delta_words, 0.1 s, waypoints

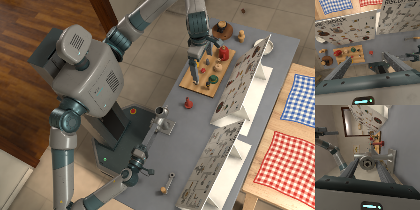R -279 1371 621, 47 0 88, -15 99 8, 69. L -23 1106 773, 0 100 0, -47 0 -88, 128. Base. Camera 2275, -17 86 47, 98 19 0

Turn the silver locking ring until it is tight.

R right 0 tipaway 0 L near 1 tipaway 0 B500500500
